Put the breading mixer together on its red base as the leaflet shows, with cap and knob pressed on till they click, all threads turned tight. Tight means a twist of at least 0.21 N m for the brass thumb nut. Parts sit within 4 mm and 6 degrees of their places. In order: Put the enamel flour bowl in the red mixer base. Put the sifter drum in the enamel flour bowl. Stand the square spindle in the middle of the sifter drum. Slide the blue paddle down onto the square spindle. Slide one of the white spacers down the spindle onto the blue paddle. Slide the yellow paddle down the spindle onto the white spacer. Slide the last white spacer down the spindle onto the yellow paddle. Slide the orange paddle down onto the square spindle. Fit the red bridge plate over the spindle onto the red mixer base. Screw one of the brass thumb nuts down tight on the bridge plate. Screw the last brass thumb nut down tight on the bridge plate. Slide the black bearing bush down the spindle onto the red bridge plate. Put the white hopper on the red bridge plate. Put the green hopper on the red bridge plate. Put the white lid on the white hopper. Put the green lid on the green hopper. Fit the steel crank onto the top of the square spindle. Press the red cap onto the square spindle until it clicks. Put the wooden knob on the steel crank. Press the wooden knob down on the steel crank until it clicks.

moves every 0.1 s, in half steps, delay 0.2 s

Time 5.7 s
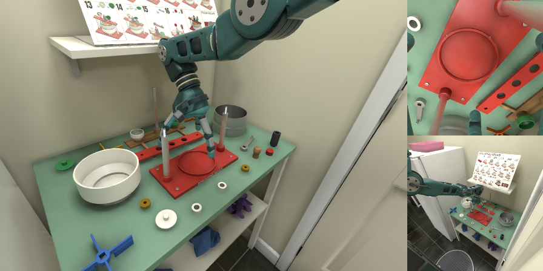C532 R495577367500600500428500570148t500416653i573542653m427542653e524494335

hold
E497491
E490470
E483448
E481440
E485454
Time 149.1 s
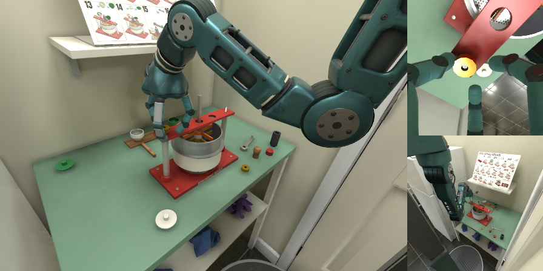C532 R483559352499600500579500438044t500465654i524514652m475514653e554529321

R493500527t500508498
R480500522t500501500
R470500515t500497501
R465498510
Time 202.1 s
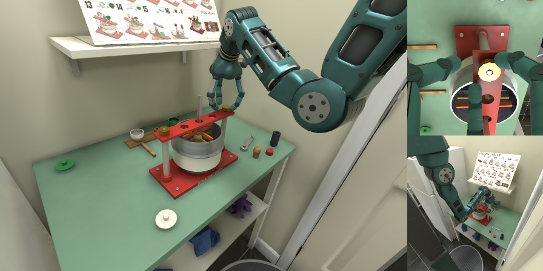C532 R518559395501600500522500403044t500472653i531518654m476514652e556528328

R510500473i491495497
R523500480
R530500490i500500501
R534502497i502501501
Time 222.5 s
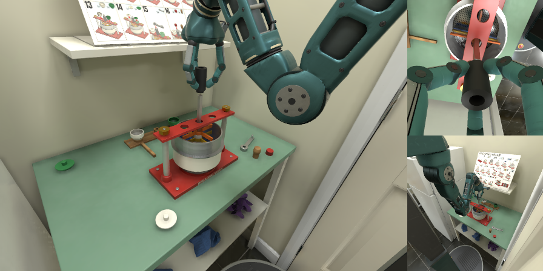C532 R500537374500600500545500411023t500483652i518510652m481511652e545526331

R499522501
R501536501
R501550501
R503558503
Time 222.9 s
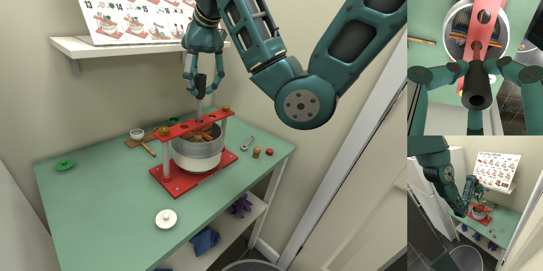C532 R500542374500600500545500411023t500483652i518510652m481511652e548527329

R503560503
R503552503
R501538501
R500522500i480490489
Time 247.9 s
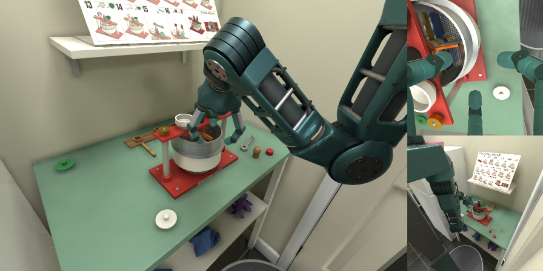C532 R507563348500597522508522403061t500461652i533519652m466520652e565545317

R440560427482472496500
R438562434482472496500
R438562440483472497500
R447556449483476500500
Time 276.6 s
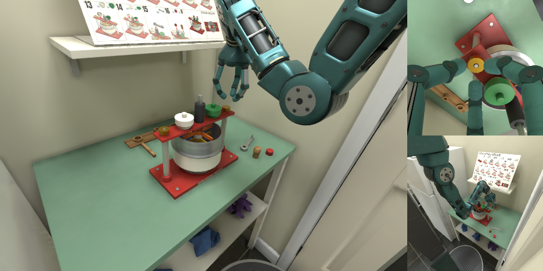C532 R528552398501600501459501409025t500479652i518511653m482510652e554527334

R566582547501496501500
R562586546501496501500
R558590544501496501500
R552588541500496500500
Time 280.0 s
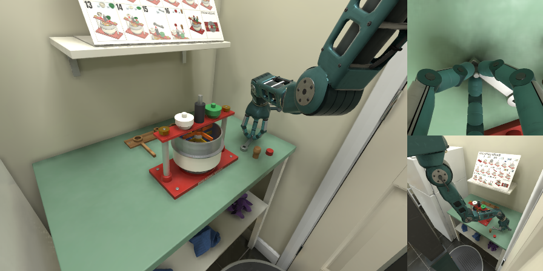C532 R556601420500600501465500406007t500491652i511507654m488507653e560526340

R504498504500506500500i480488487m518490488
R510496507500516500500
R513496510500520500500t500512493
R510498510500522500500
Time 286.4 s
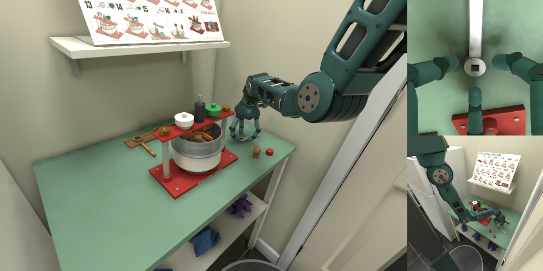C532 R545601416500600500501500400048t500468652i528516653m472516652e560527336

hold
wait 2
Rt500505500i496497500m504498500
hold
Ri496497500m504498500
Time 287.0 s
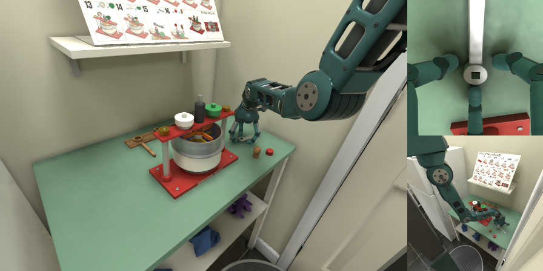C532 R545604416500600500501500400047t500468652i528516653m472516652e560527336

Rt500505500i496497500m504498500
Ri496497500m504498500
Rt500504500i496497500m504498500
Rt500504500i496497500m504498500
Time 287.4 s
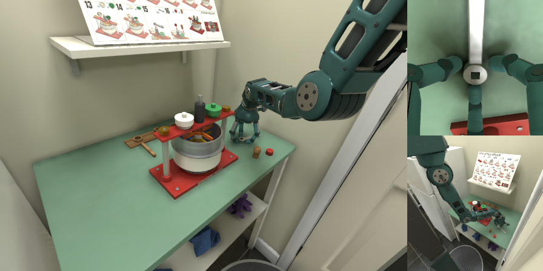C532 R545604416500600500501500400035t500475652i523513652m477513652e560527336

Rt500504500i496497500m504498500
Rt500504500i496497500m504498500
Rt500501499i498499499m501499499
Rt500510495i487492493m513492493
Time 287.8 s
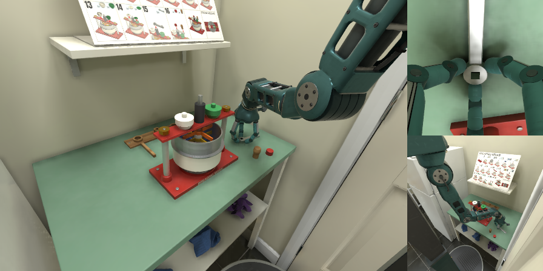C532 R545604416500600500501500400026t500479653i518511653m481511653e560527336

Rt500520490i475486484m524486485
Rt500525486i469482477m531482478
hold
R500484500
R500460497m529483479
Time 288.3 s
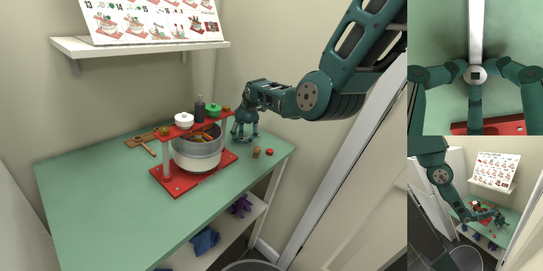C532 R545604416500600500501500400022t500481651i517510652m483510651e560527336

R500430492499500501500
R500406486497498503500
R497390477497496503500
R495386472499494501500
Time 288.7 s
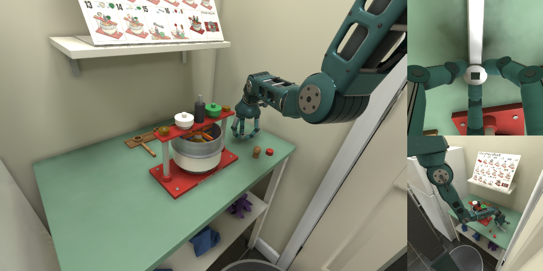C532 R545594415499600500501500400022t500481651i517510652m483510651e561528332

R488390465499494501500
R481396460499494501500
R466400454499492501500
R451408450497492500500
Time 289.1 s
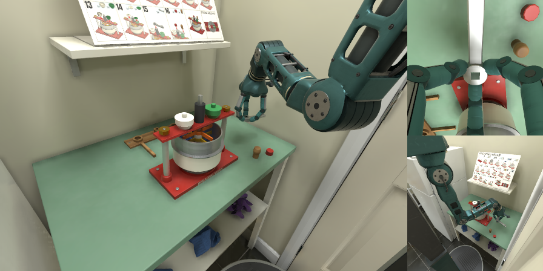C532 R543571408498600500505500400022t500481651i517510652m483510651e561528328

R438418446499492499500
R430424446499492499500
R424430443499490499500
R421432443499490499500
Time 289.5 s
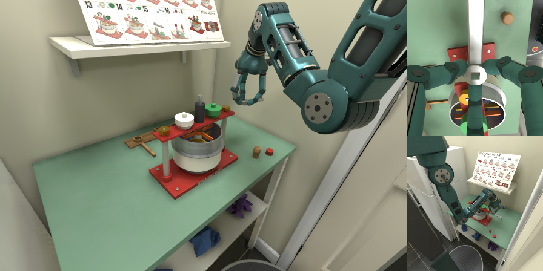C532 R533552397498600500510500401022t500481651i517510652m483510651e559528329

R420440441500490500500
R417446441500490500500
R418464443499492499500
R427484448499492499500
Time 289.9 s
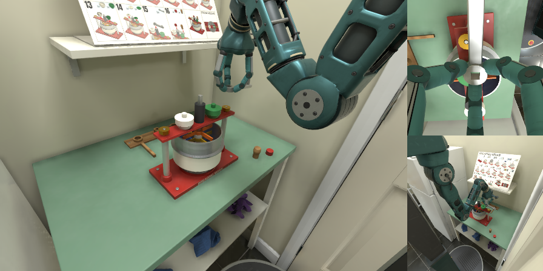C532 R517539385499600500517501402022t500481651i517510652m483510651e550527332

R440498458499492499500
R455504468500494500500
R472504480
hold
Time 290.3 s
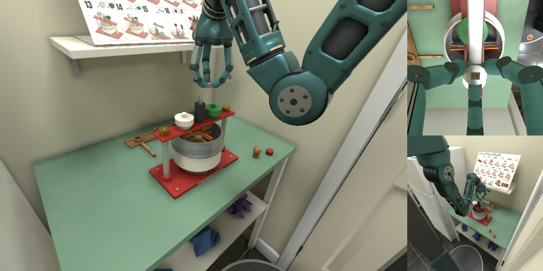C532 R503536375500600500523500403022t500481651i517510651m483510651e544526331

hold
hold
hold
hold
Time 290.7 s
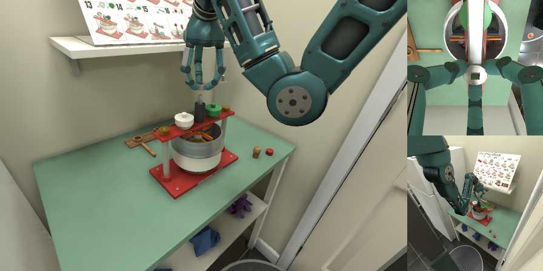C532 R500536374500600500524500403022t500481651i517510651m483510651e543525331

R500504500500500497500
R500508500
R499510499500500497500
R499512499500500497500
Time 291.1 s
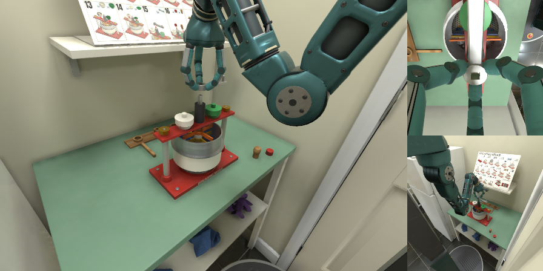C532 R500537374501600500524500403022t500481651i517510651m483510651e543526331

R500512500503500497500
R500512500503500497500
R499510499
R500510500
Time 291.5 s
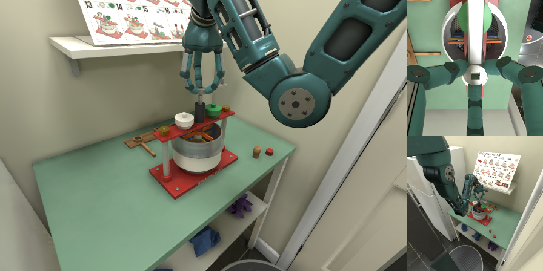C532 R500540374503600501523500403022t500481651i517510651m483510651e545526330

R500512500
R500512500
R500512500
R500510500
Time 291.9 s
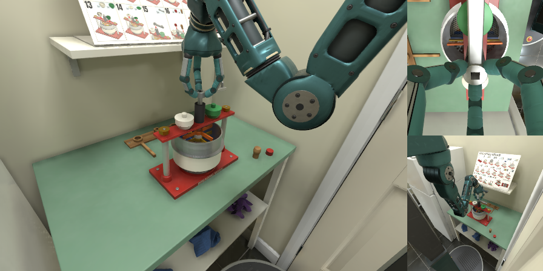C532 R500542374503600501523500403022t500481651i517510651m483510651e546526329

R500510500
R500510500
R500512500
R500512500t500524486i470481478m529484480
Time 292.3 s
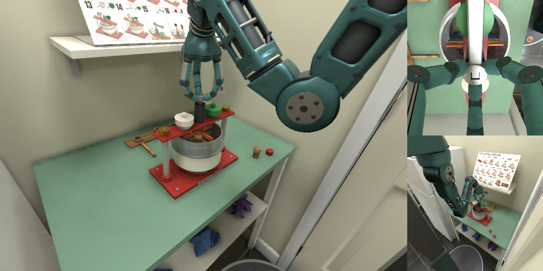C532 R500545374503600501523500403022t500481651i517510651m483510651e547527328

R501512499i470481478
R501510499i470481478
Ri470481478
Ri470481478
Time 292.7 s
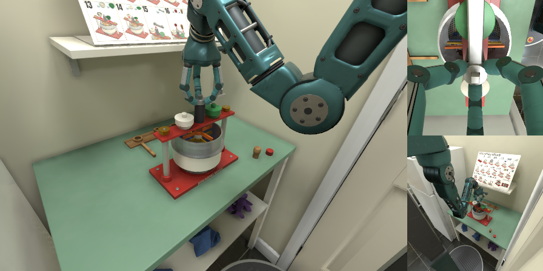C532 R500547373503600501523500403022t500481651i517510652m483510651e549527327

Ri470481478
Ri470481478
Rt500514494i482489490m517490491
R500500500t500501499i498499499m502499499
Rt500499500i501500500m499500500
R500500500t500499500i501501500m499501500
Rt500499500i501501500m499501500
Rt500498500i501501500m498501500
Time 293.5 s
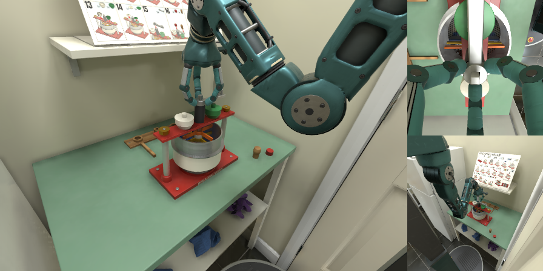C532 R500547373503600501523501403026t500479652i519511652m481511652e549527327

R500490500t500492500i507504500m493504500
R500468500t500491500i507504500
R503454500
R506456500500502500500m498501501
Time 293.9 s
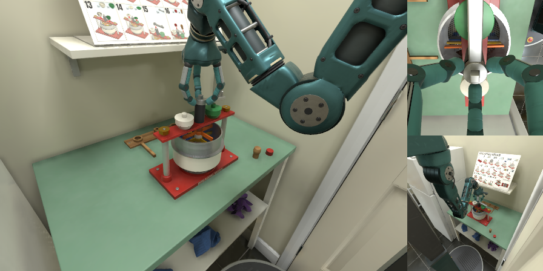C532 R500544373503600501523501403039t500472652i524514652m476514652e547527328

R521470499500508500500m499501501
R552486496501516501500
R581506496503526503500t500500501
R598526502503534503500
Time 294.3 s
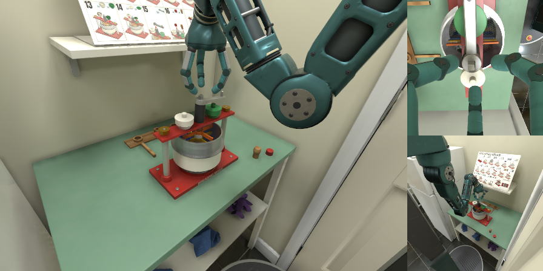C532 R505538373502600502518501402045t500469652i527515652m474515653e547527329

R600542514503538503500
R592558525501538501500
R583568533501538501500
R577574539501538501500
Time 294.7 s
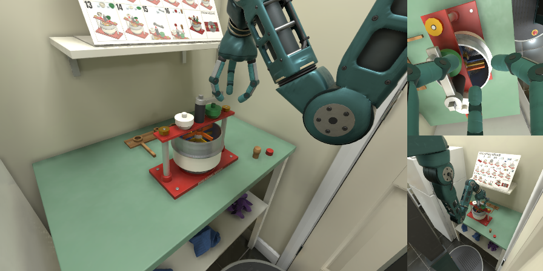C532 R525546376500600503492503400045t500469653i527515652m473515653e561529320

R576576540500538500500
R576576540500538500500
R576578540500538500500
R576578537500538500500
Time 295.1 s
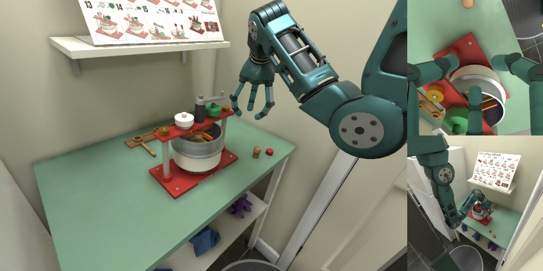C532 R541561384500600502465502406045t500469653i527515652m473515653e567529313

R575578536500538500500
R573576537499538499500
R569570536499534499500
R561562530500530497500
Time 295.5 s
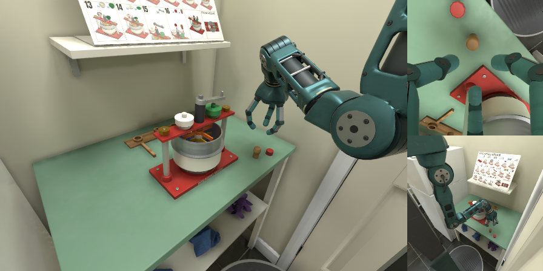C532 R557577391499600500440500420045t500469653i527515652m473515653e565529314

R549550524500524497500
R535538519501518499500
R523524512501512499500
hold
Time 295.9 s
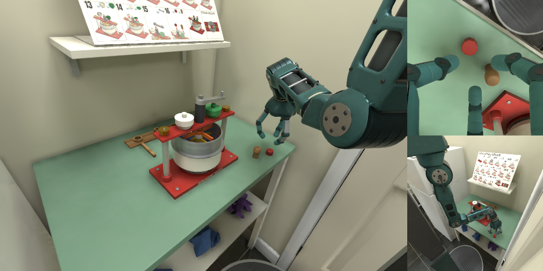C532 R568588396499600500427499432045t500469653i527515652m473515653e564529319

R503502503
R499500501500500500500
hold
R500508500
R500528500
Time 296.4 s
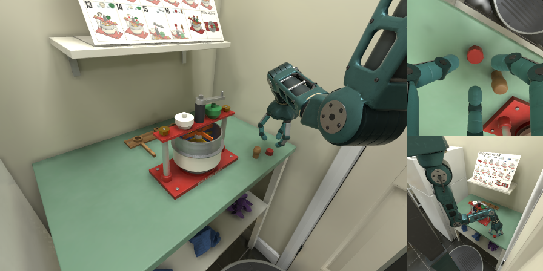C532 R569590397500600500425500434045t500469653i527515652m473515653e564529320

R500544500
R500550500
R500546500
R500538500
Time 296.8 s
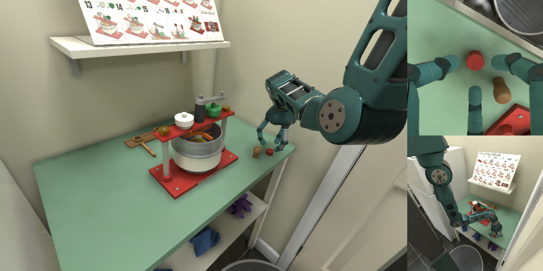C532 R569598397500600500425500434045t500469653i527515652m473515653e564529321

R500526500
R500512500
hold
hold
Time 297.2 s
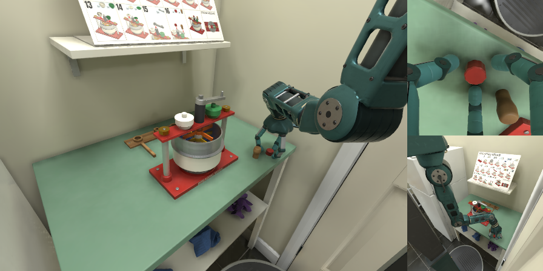C532 R569603397500600500425500434045t500469653i527515652m473515653e564529322

Rt500503500i498499500m502499500
Rt500506500i496498500m505497500
Rt500506500
Rt500506500i496498500m505497500
Rt500506500i496498500m505497500
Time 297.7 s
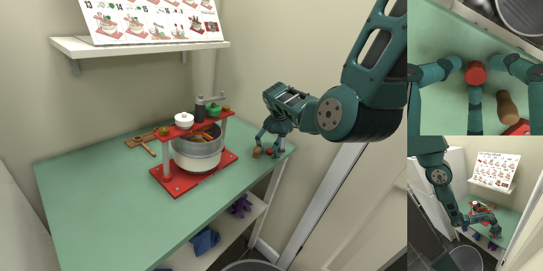C532 R569603397500600500425500434036t500474653i524514652m477513653e564529322

Rt500506500i496498500m505497500
Rt500506500i496498500m505497500
Rt500506500i496498500m505497500
Rt500502499i499499499m502499499
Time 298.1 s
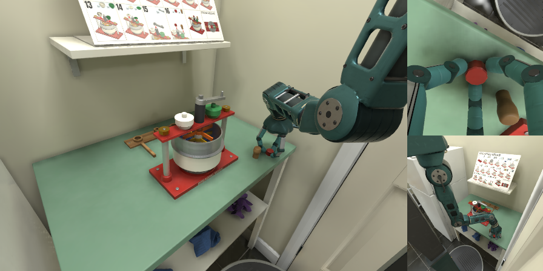C532 R569603397500600500425500434025t500481653i520512653m482510653e564529322

Rt500511494i486492493m514492492
Rt500522487i473484483m528484481
Rt500530481i464479473m536479471
R500498500t500528482i465480473
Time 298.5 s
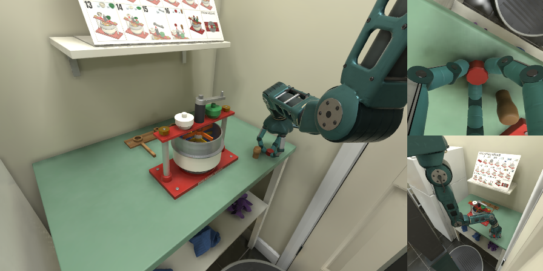C532 R569603397500600500425500434021t500484652i518511652m484509652e564529322

R500486500
R499470499
R489454497500492500500t500526483
R479442493500484500500
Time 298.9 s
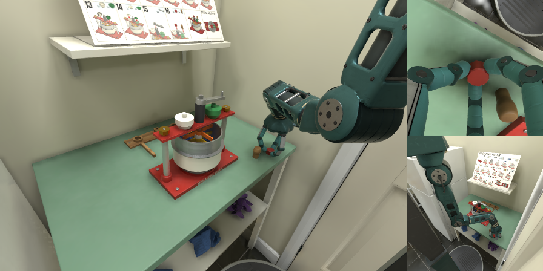C532 R569600397500600500425500434019t500485651i518510652m484509652e564529321

R468428490497474500500
R458416485497466500500
R452412485497462500500
R449414485497462503500
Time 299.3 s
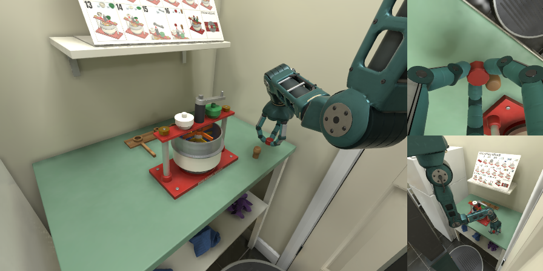C532 R563586395500600499438500422019t500485651i518510652m484509652e564529317

R448416484497462503500
R446416483496462501500
R441416480497462500500
R435418477499462501500
